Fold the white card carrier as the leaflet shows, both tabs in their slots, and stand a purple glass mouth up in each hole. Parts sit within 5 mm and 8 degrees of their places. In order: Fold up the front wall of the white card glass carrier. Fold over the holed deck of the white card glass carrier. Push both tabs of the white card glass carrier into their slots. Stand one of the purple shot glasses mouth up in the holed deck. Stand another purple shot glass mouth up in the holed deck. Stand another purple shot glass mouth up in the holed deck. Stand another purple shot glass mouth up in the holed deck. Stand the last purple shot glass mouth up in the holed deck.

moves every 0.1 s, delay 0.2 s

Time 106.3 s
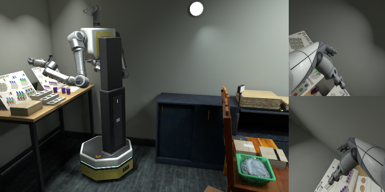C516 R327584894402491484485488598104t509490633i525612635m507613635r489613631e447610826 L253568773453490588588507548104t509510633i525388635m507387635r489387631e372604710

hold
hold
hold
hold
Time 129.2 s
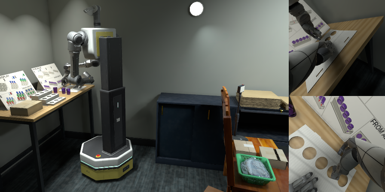C516 R275660897543590500410543501029t515521622i516585625m507547580r489543572e361586888 L322671876500600508581505442039t530395601i529345604m505335610r481342604e338613770

R506495499500500494500i503481495 Lr500499499
R507494499500500494500 Lm497525521r500499498
R507494499499500494500i503482495
R508493499499500494500 Lr500499499
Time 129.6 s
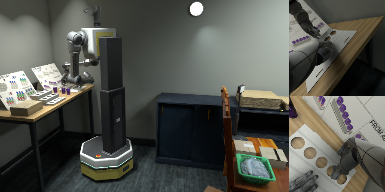C516 R275657897548588500412548501027t515521622i516582623m507547580r489543572e359583888 L322670876500600508581505442039t530395601i529345604m505335610r481343606e338613770

R509492499500500494500e497495504 Lr499500500
R511492498500500495500 Lr500501501
R512491498499500495500i502485497
R514491498i502487498
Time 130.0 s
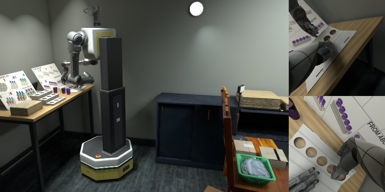C516 R276652897553585500415553501026t515521622i517579622m507547580r489543572e356581889 L322671876500600508581505442040t530395601i529345604m505334610r481343605e338613770

R515491497499500496500
R517491497i501494501
R516491497i500498502
R511495498i499502504
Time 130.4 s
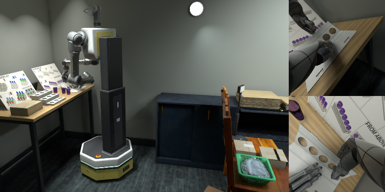C516 R280647896556583499417556501021t515521622i519569619m507546580r489543572e359582891 L322671876500600508581505442040t530395601i529345604m505334610r481343605e338613770

Ri499504504
R503502500i499505503
Ri499504501 Lm496525521
Ri500503500
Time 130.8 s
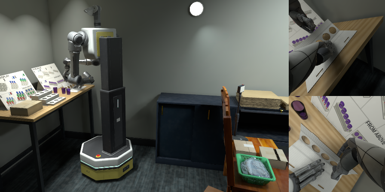C516 R283645895557582499418557501023t515521622i517574624m507546580r489543572e362584893 L322671876500600508582505442040t530395601i529345604m505334610r481343605e338613770

Ri500502500
Ri500501499
R494503502500500502500
R484508504501500504500
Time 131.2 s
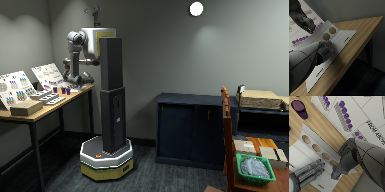C516 R284645895557582499418557501027t515521622i517581625m507547580r489543572e362584893 L322671876500600508581505442040t530395601i529345604m505334610r481343605e338613770

R477512505501500506500i500497499 L492503500
R477514505500500507500 L485489505
R483518503500500506500 L481480509
R492522501501500505500i500501500 L483477510m496518513
